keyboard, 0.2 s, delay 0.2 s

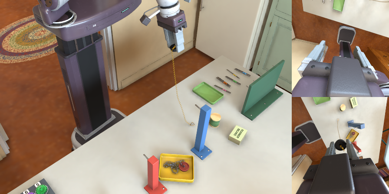R 93 623 871, 20 98 -9, 57 -19 -80, 37. L 125 606 1136, 0 100 0, -69 0 -72, 94. Camera 1034, -1 71 71, 100 1 0

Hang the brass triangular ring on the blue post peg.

R> a1 f1 x6 L> a1 r1
